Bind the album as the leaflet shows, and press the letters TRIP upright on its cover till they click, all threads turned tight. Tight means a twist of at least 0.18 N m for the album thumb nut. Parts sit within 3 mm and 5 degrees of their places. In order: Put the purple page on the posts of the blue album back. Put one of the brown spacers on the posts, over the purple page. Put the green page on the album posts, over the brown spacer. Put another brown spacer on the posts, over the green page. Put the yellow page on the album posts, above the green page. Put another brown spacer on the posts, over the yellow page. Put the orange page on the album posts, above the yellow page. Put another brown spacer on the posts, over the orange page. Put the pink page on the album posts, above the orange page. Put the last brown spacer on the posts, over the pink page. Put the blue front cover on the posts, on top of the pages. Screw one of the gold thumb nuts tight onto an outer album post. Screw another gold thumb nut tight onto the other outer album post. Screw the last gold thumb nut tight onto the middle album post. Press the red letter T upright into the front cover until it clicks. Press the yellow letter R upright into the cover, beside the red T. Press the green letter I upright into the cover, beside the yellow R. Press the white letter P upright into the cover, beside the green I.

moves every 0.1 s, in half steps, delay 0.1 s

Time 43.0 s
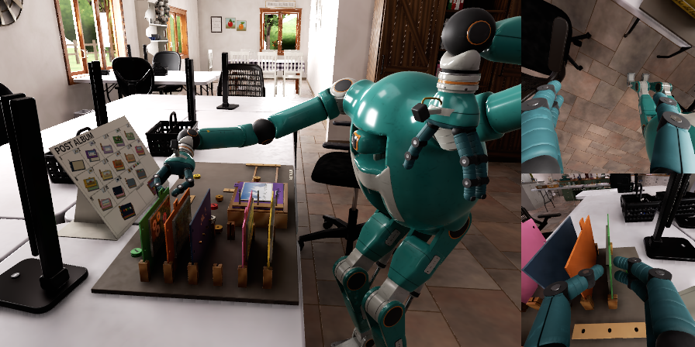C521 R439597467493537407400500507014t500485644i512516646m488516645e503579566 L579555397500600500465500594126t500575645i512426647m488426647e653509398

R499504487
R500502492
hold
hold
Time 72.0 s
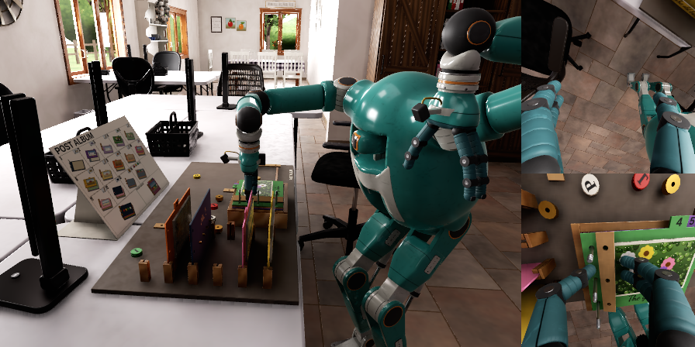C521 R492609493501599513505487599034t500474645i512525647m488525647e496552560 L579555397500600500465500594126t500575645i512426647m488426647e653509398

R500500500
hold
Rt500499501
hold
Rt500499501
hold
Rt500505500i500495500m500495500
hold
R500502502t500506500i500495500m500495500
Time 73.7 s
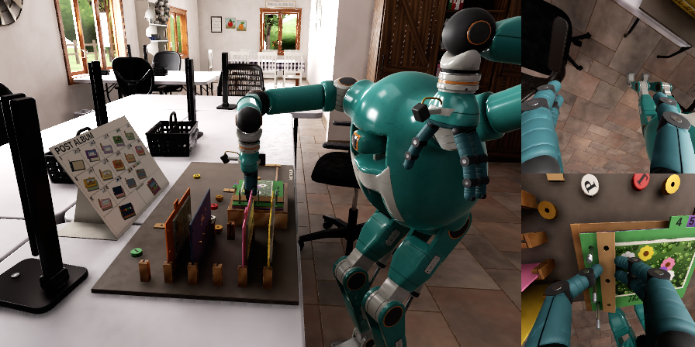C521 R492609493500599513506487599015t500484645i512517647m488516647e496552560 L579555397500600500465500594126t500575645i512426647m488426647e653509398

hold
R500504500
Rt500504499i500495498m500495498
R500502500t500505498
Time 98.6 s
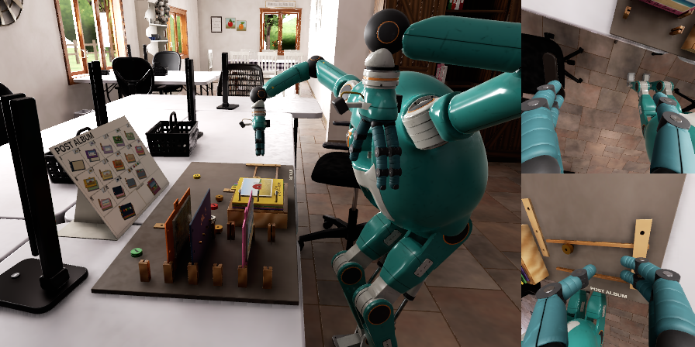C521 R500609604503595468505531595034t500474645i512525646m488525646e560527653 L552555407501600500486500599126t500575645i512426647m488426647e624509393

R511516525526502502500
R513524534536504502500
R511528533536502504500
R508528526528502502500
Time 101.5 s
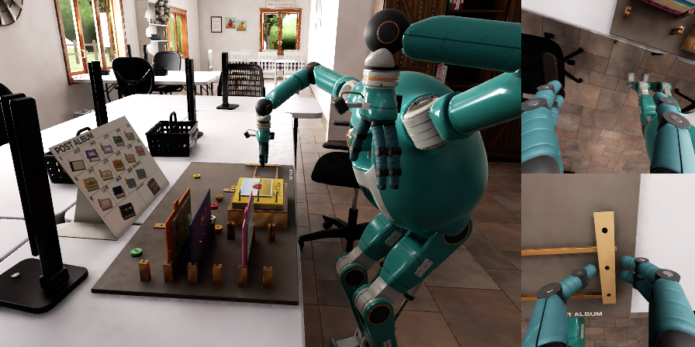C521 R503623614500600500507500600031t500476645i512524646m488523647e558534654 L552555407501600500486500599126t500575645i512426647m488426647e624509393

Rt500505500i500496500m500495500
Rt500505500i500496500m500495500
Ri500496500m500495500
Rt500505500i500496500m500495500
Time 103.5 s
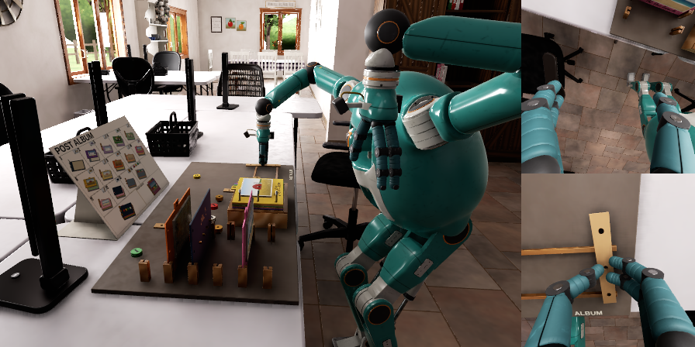C521 R503623614500600500507500600003t500486645i512509647m488503642e558534654 L552555407500600500486500599126t500575645i512426647m488426647e624509393

R502498500
R501490496
R499480487
R498472471
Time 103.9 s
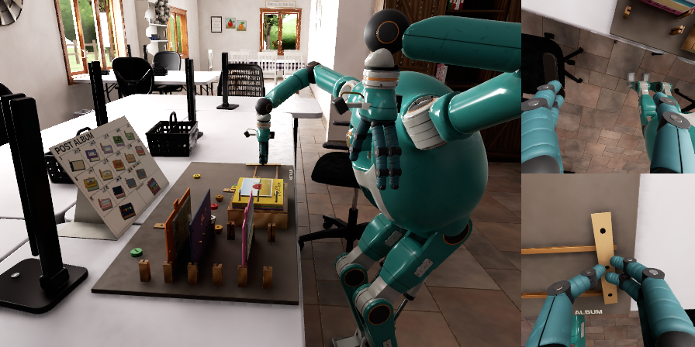C521 R503621613500600500507500600002t500488644i512511648m488503643e558533654 L552555407501600500486500599126t500575645i512426647m488426647e624509393

R497468450
R496470427
R495476411
R496478401
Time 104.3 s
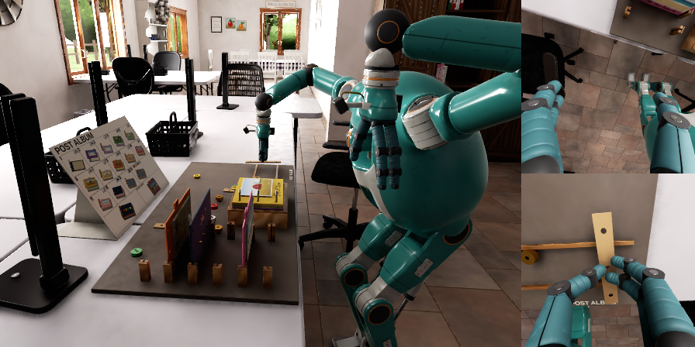C521 R503615601500600500507500600002t500488644i512512648m488503643e552541653 L552555407500600500486500599126t500575645i512426647m488426647e624509393

R495478396
R495478396
R497480397
R497480397
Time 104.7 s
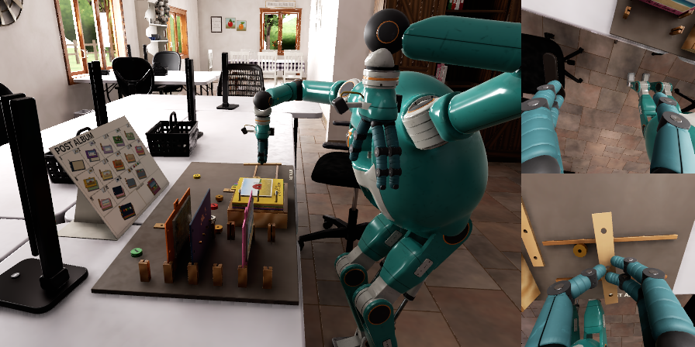C521 R502611579500600500507500600002t500488644i512512648m488503643e536556642 L552555407501600500486500599126t500575645i512426647m488426647e624509393

R495480396500500498500
R494478398e427518416
R496478399e433492417
R497478397e439484415
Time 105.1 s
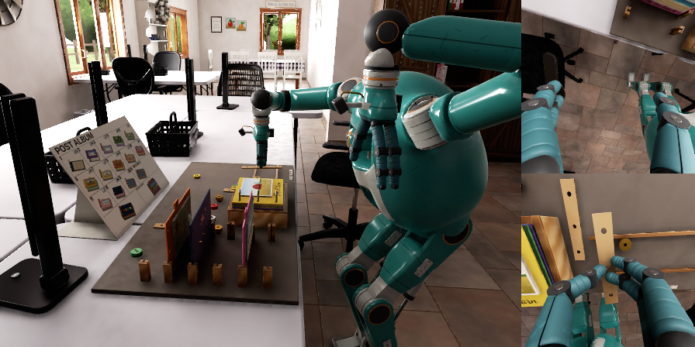C521 R501606556500600500507500600002t500488644i512512648m488503643e520560624 L552555407501600500486500599126t500575645i512426647m488426647e624509393

R497480397e444476412
R497480397e451480407
R496480399e459476407
R496478399e466468406
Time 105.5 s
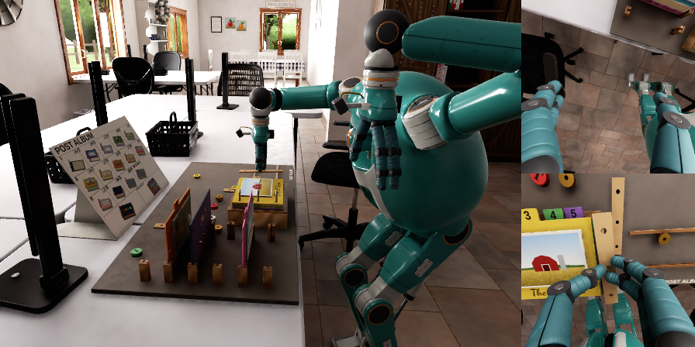C521 R500602534501600500507500600002t500488644i512512648m488503643e509555604 L552555407501600500486500599126t500575645i512426647m488426647e624509393

R496478399e472474404
R495480396
R495478396
R496480401
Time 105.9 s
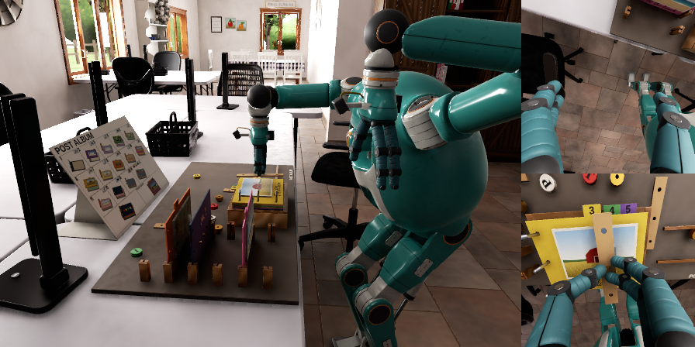C521 R499597512501600500507500600002t500488644i512512648m488503643e504551582 L552555407501600500486500599126t500575645i512426647m488426647e624509393

R497482405
R498488420
R498496438
R497502460
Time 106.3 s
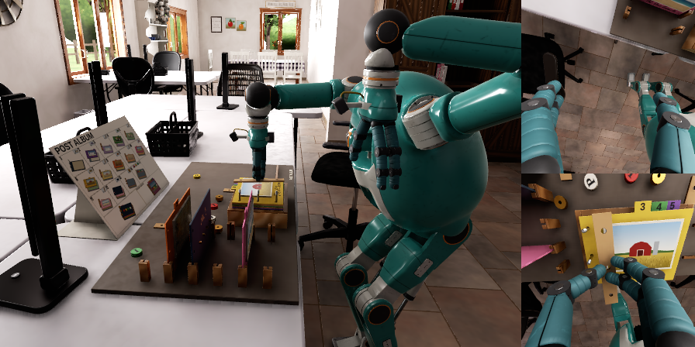C521 R498594493501600500508500600002t500488644i512512648m488503643e505548564 L552555407501600500486500599126t500575645i512426647m488426647e624509393

R498506481
R499506494
hold
hold
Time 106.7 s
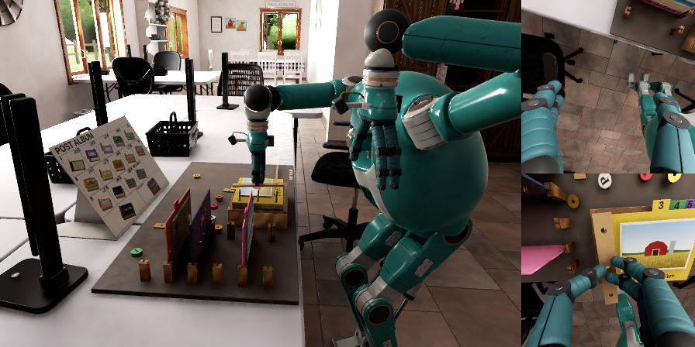C521 R498595489500600500508500600002t500488644i512512648m488503643e506548562 L552555407501600500486500599126t500575645i512426647m488426647e624509393

hold
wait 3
R500502498500502500500
R500506498502504502500
R501508496501506504500
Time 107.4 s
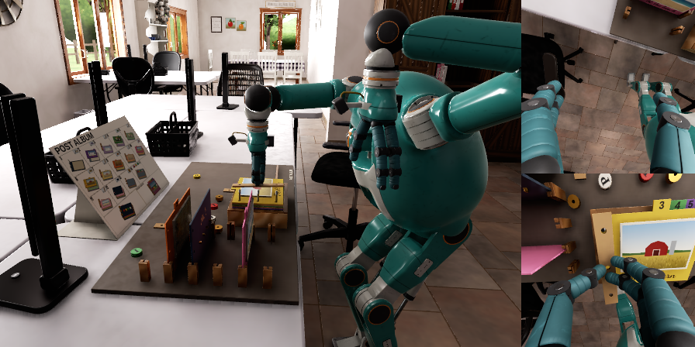C521 R498595489500600500509500600002t500488644i512512648m488503643e506549562 L552555407500600500486500599126t500575645i512426647m488426647e624509393

R501508496501506504500
R503510497
R502512498
R500512500
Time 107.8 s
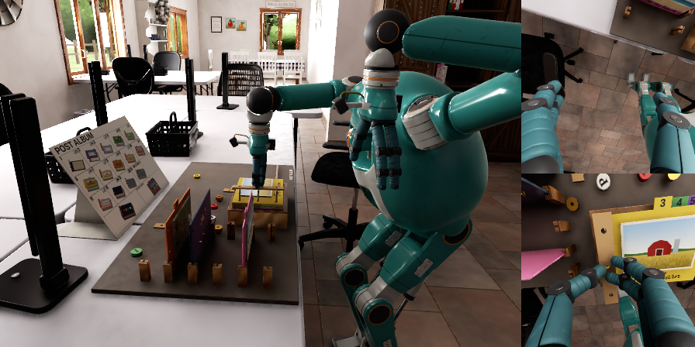C521 R498597488498600501512500599002t500488644i512512648m488503643e506549561 L552555407500600500486500599126t500575645i512426647m488426647e624509393

R498510500
R500510500
R500510500
R500510500
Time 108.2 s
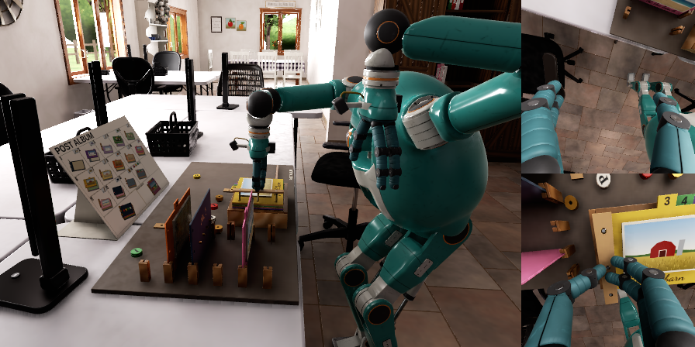C521 R498600488498600501511500599002t500488644i512512648m488503643e506551561 L552555407501600500486500599126t500575645i512426647m488426647e624509393

R500512500
R500512500
R500510500
R500510502
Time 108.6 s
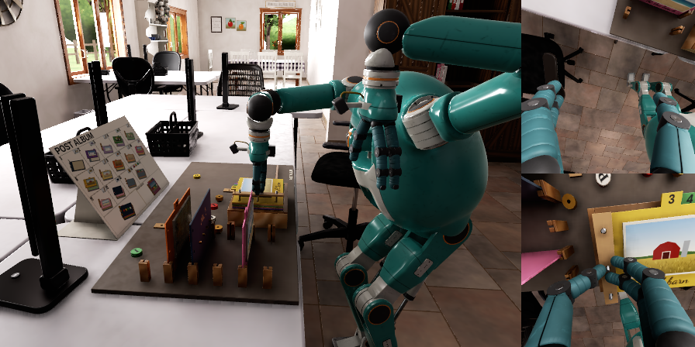C521 R498602488498600501511500599002t500488644i512512648m488503643e506552561 L552555407501600500486500599126t500575645i512426647m488426647e624509393

R500512502
R500512502
R500512500
R500510500
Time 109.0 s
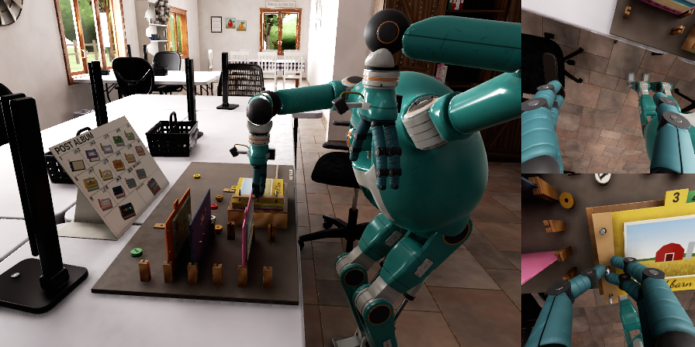C521 R498604488498600501512500599002t500488644i512512648m488503643e506553562 L552555407501600500486500599126t500575645i512426647m488426647e624509393

R500510500
R500510500
R500510500
R500508502
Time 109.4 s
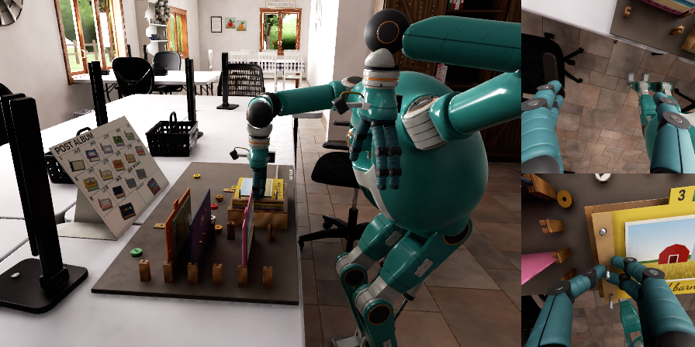C521 R498606488498600501512500599002t500488644i512512648m488503643e506554562 L552555407501600500486500599126t500575645i512426647m488426647e624509393

R500508502
R500500500
hold
hold
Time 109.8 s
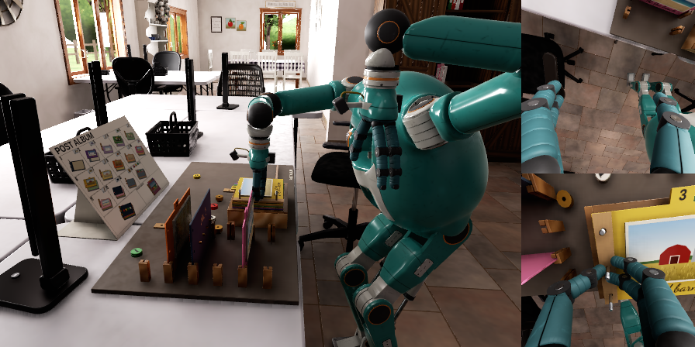C521 R498606488498600501511500599002t500488644i512512648m488503643e506554561 L552556407501600500486500599126t500575645i512426647m488426647e624509393

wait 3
Rt500510496m500501500
Rt500504498i500493496m500506502
Rt500494500i500504498m500515503
Rt500488502i500510499m500518504
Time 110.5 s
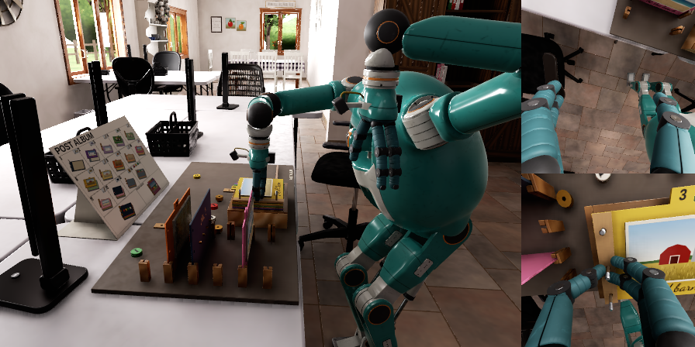C521 R498606488498600501511500599005t500487644i512512647m488508644e506554561 L552555407500600500486500599126t500575645i512426647m488426647e624509393

Rt500488502i500512500m500515503
hold
Rt500497500i500504500m500504500
hold
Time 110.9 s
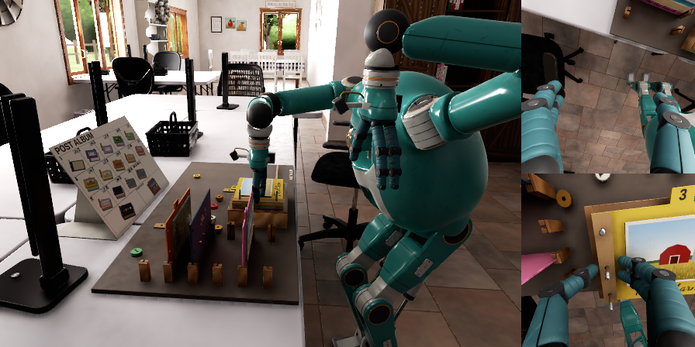C521 R498606488498600501511500599029t500476645i512523647m488522647e506554562 L552555407500600500486500599126t500575645i512426647m488426647e624509393

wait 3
R500498500
R500492500
R500484500
R498474500
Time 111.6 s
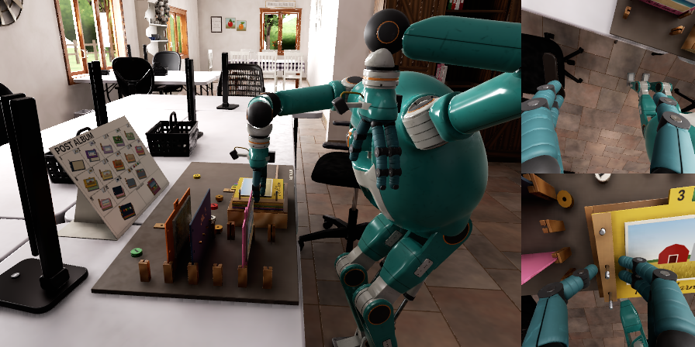C521 R498605488498600501512500599029t500476645i512522646m488523646e506553561 L552555407501600500486500599126t500575645i512426647m488426647e624509393

R494462501496494501500
R488456499489486502500
R480458500483476502500
R470466497476468505500
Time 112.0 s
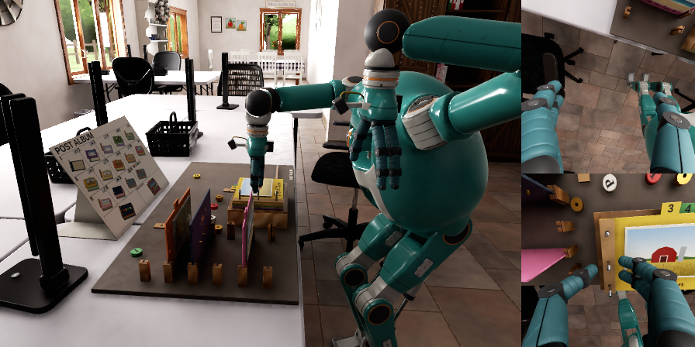C521 R495596488497600493502507600029t500476645i512522646m488523646e505550565 L552555407500600500486500599126t500575645i512426647m488426647e624509393

R460474497472460508500
R455482498467454511500
R453486498466452515500
R453486498465454519500
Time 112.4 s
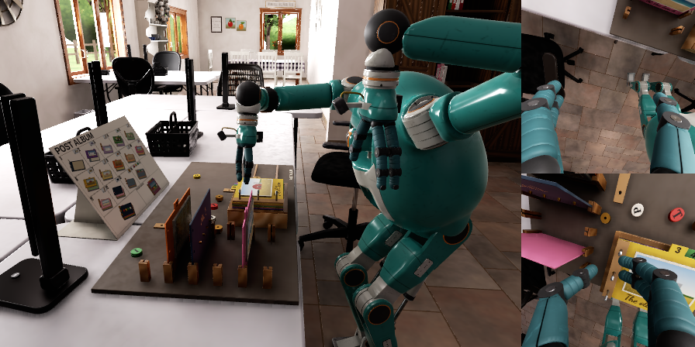C521 R486592487495595469468528591029t500476645i512522646m488523646e504552575 L552555407500600500486500599126t500575645i512426647m488426647e624509393

R454484496467456521500
R454486496466456523500
R454490496465458527500
R454496496467460529500
